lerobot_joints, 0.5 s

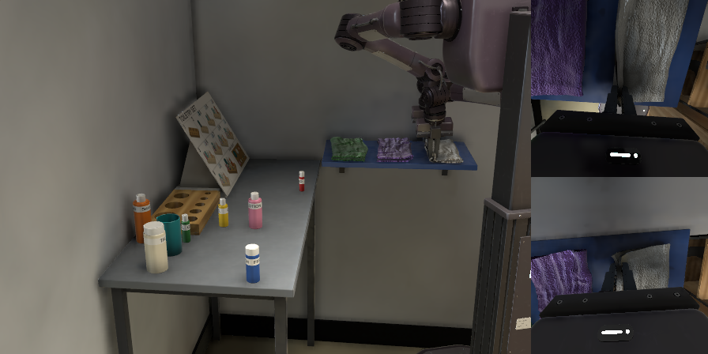R joints 24 -2 -31 73 -3 -88 51, 565 -50 107, 19 -11 -98, -32 -95 4, 10. L joints 80 19 -117 104 -55 -26 153, 386 11 107, 18 -12 -98, -32 -95 6, 7. Torso joints 870. Base. Camera -1395 893 688, 93 -17 -32, -18 -98 -2
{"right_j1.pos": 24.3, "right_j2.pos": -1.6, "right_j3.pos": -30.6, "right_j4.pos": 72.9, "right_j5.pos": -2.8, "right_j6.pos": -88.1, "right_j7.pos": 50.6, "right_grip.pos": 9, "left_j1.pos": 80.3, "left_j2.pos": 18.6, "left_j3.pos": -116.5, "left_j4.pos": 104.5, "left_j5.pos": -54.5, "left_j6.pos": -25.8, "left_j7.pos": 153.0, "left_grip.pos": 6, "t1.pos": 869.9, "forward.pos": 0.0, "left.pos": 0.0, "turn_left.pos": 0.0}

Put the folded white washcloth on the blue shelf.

{"right_j1.pos": 24.8, "right_j2.pos": -1.9, "right_j3.pos": -31.3, "right_j4.pos": 71.3, "right_j5.pos": -2.5, "right_j6.pos": -87.6, "right_j7.pos": 50.9, "right_grip.pos": 5, "left_j1.pos": 79.8, "left_j2.pos": 18.3, "left_j3.pos": -116.8, "left_j4.pos": 103.8, "left_j5.pos": -54.4, "left_j6.pos": -26.1, "left_j7.pos": 152.6, "left_grip.pos": 5, "t1.pos": 869.8, "forward.pos": 0.0, "left.pos": 0.0, "turn_left.pos": 0.0}
